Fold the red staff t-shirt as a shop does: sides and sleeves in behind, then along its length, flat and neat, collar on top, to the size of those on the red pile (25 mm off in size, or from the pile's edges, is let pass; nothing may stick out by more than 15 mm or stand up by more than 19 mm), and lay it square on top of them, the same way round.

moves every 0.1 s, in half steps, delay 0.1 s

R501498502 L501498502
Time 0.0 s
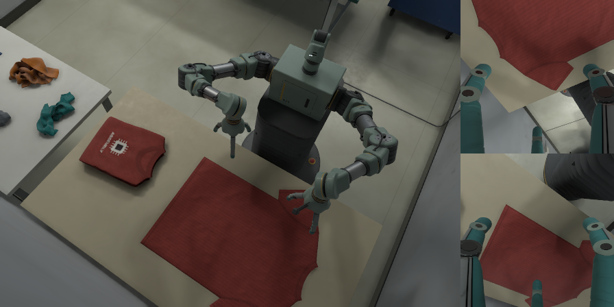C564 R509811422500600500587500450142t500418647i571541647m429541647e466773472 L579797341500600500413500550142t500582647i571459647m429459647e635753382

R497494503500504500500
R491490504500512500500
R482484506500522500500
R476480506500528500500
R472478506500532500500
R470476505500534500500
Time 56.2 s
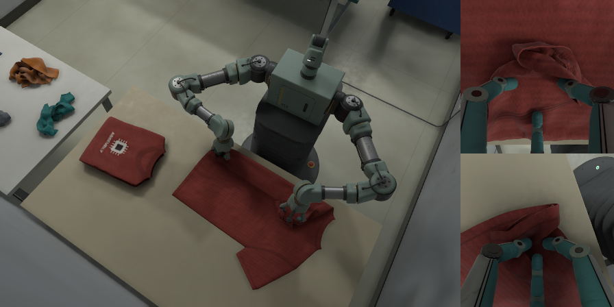C564 R499871434500600500600500495021t500481646i516509646m484509646e452808485 L580871362500600500400500505070t500544646i537479646m463478646e649796364

R484498498t500499500i501501500 L491498486t500507500i506496500m494496500
R486498499t500497500i502501500m498501500 L491498486t500506500i507496500m493496500
R486498499t500499500m499501500 L491498486t500509500
R486498499t500497500i502501500m498501500 L491498487i507496500m494496500
R484498498i502501500 L491498487t500509500i507496500m494497500
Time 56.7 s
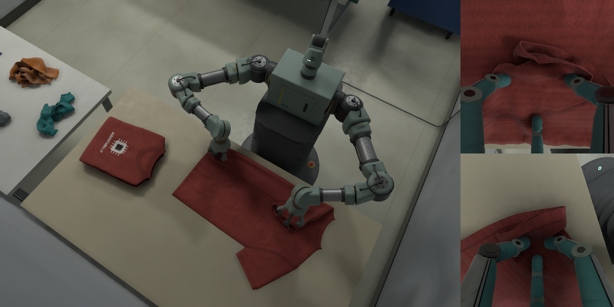C564 R496871433500600500600500495026t500479646i518511646m482511646e451807487 L578871358500600500400500505092t500555646i546473646m453473646e646796363

R482498498 L488498483t500505500i507496500m493496500
R480498497 L486496474t500512500i512493500m488493500
R477498494 L481496469t500511500i513492500m487492500
R475498494 L479498466t500510500
R475498494 L479498466t500507500i505497500
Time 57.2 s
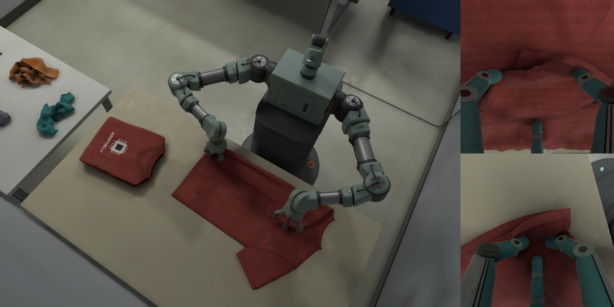C564 R492871432500600500600500495030t500477646i520512646m480511647e451807489 L575871353500600500400500505123t500570647i560465647m440465647e643796363

R477498494 L479498466
R477498494 L479496466t500501500m499500500
R475498492 L479498466t500499500
R475498494 L480498464
R475498494 L479498466
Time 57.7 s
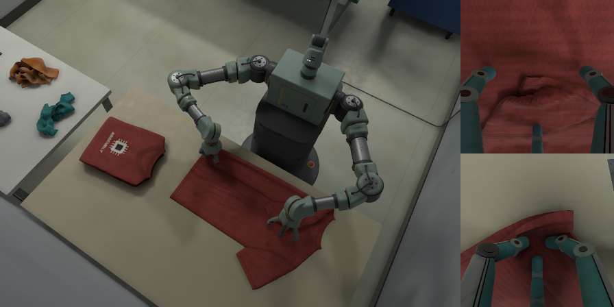C564 R485871430500600500600500495030t500477646i520512646m480511647e450806491 L569871345500600500400500506135t500576647i565462647m435462647e635796363

R477498494 L479496466
R475498494 L481496467
R475498494 L482496465
R475498494 L479498466
R477498492 L479498466
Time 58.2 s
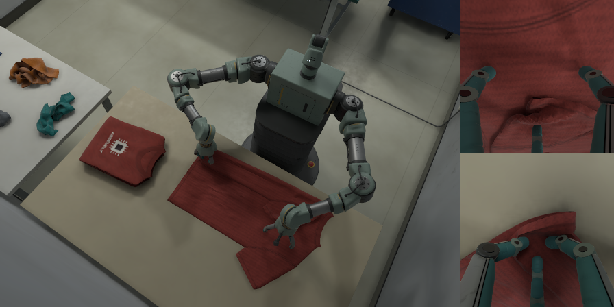C564 R479871428500600500600500495030t500477646i520512646m480512647e450806492 L565871337500600500400500505135t500576647i565462647m435462647e628797363

R477498492 L479498466
R477498492 L481498467
R475496494 L479498466
R475496494 L479498466
R475498494 L480496464
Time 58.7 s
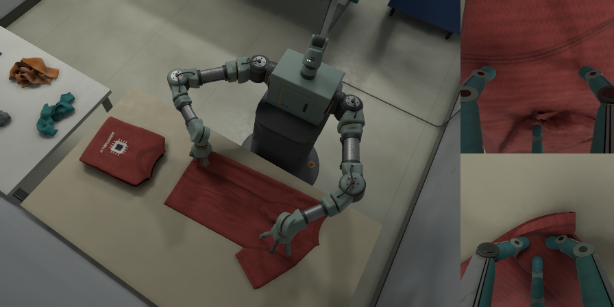C564 R474871427500600500600500495030t500477646i520512646m480512647e450805492 L560871330500600500400500505135t500576647i565462647m434462646e621798363

R475486492 L486484472
R474464490 L495464478
R474444488 L503444486
R475434486 L505436489
R475434486 L506436491
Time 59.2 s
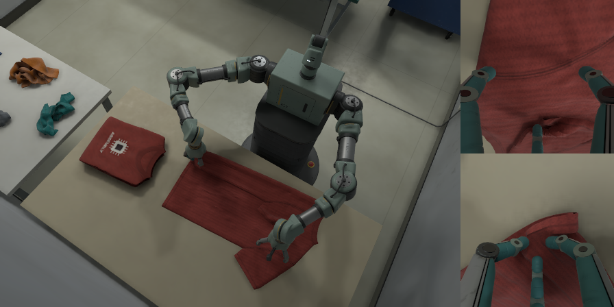C564 R468867424500600500600500495030t500477646i520512646m480512647e450803493 L557866323500600500400500506135t500576647i565462647m434462646e614796365

R473434485 L507436489
R478448489 L506450493
L505470497
hold
hold
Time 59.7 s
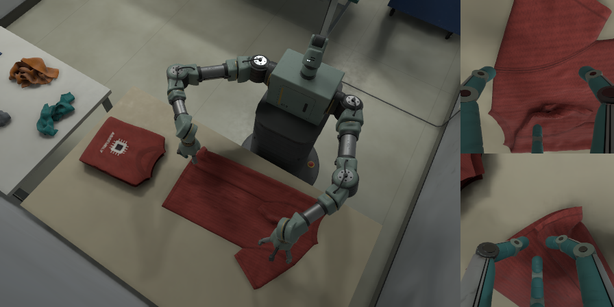C564 R462855422500600500600500495030t500477646i520512646m480512647e450796491 L558855321500600500400500506135t500576647i565462647m434462646e613790366

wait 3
R502496500
L505498503
hold
R504496501
hold
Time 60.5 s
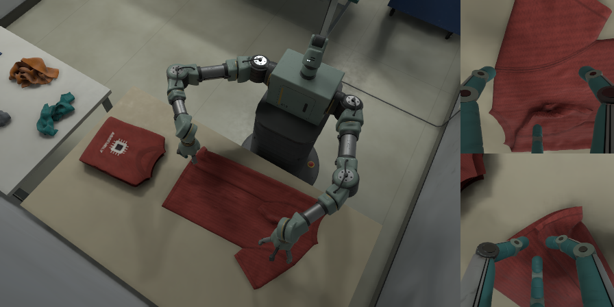C564 R462855421500600500600500495030t500477646i520512646m480512647e450796491 L558855321500600500400500505135t500576647i565462647m434462646e614789366

hold
Rt500499500i501501500m499501500 L501498504t500499500m501500500
R503498505500504500500t500490500i508505500m492505500 L490498514t500495500i496503500m505502500
R502498507500508500500t500489500i510505500m490506500 L477500525
R504500509500512500500 L464500539t500496500m504503500
R503500511500514500500 L456500545t500498500i497502500m503502500
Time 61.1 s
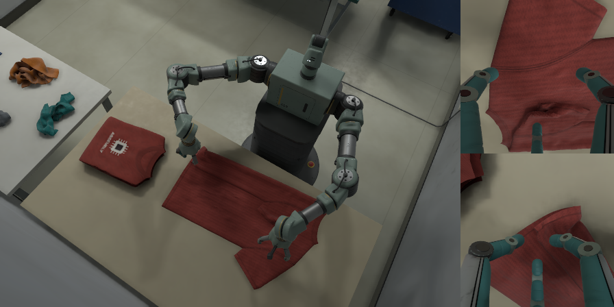C564 R463855422500600500600500492047t500468646i527516647m473516647e450796491 L555855323500600500400500505126t500571647i561464647m439464647e613789366

R503502511500514500500 L448502551t500498500
R505502514500516502500 L444504554t500498500
R505504514500516502500 L440506560t500497501i494504501m507504501
R507506514500518500500 L437508563t500499500i499500500m501500500
R505508514498518500500 L435508564t500497501i495503501m506503501
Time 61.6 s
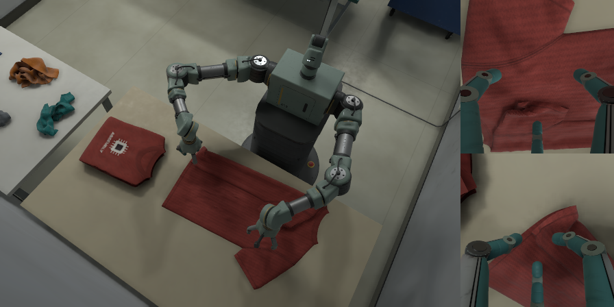C564 R463856424499600500598501481053t500466646i530517647m470517647e450797493 L543856335500600499400500505116t500568647i557467647m444467647e607789367

R507508514498520500500 L433510564t500501499i502498499m497498499
R505508514500520500500 L433510564
R507510514500518500500 L435512564500498500500i503498499
R507512514500518500500 L438514561m498499500
R507514514500516500500 L440516560
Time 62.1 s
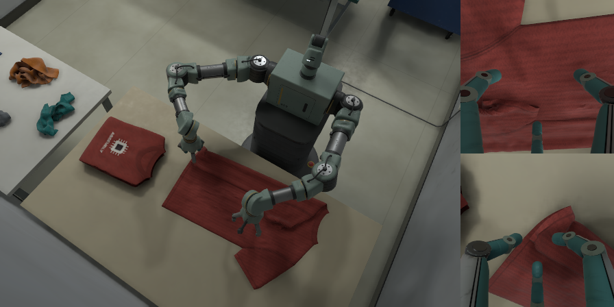C564 R464859427500600500594500467053t500466646i530517647m470517647e449800496 L528859349500600500400500505119t500568646i558466647m442466646e595791372

R505514512500516500500 L446516555
R505516512500516500500 L448518551
R506516510500514500500 L454520544
R504518509500512500500 L461522540
R503518505 L477522527
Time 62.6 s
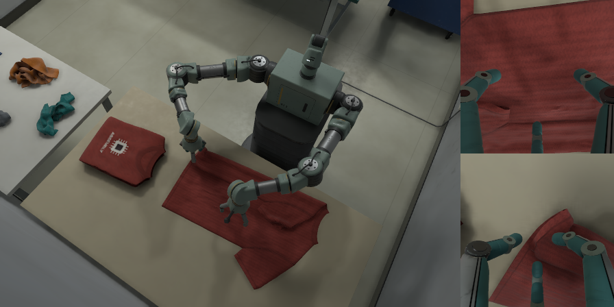C564 R465863430500600500590500455053t500466646i530517647m470517647e449802499 L515864360500600500400500505120t500568646i558466647m441466647e584794378

R503522503500504500500 L490522516
R504522501 L499524506
R504522501 L501526502
R502514500 L504518501
hold
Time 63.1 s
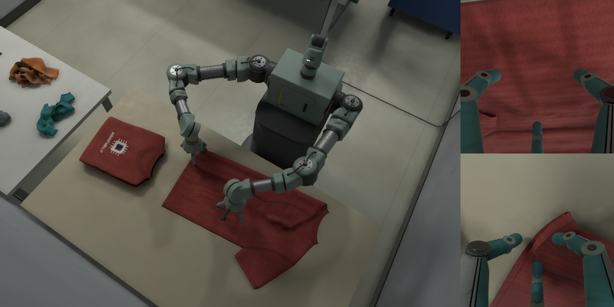C564 R465868430500600500588500453053t500466646i530517647m470517647e449805499 L512870363500600500400500505120t500568646i558466647m441466647e580798380

hold
hold
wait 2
R501498502 L501500502
R501502502 L501502502
R502506500 L503506503
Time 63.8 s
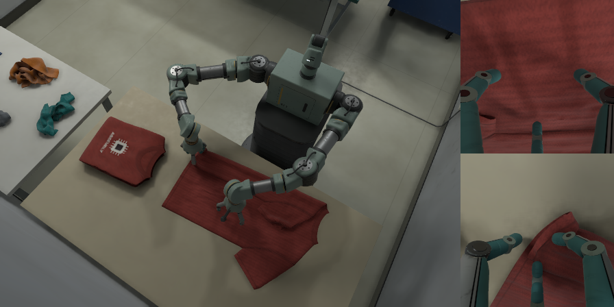C564 R465869430500600500588500453053t500466646i530517647m470517647e449806499 L512870362500600500400500505120t500568646i558466647m441466647e580799380

R504508501 L504508501
R504506501 L504508501
hold
R502500500 L503502503
R502500500
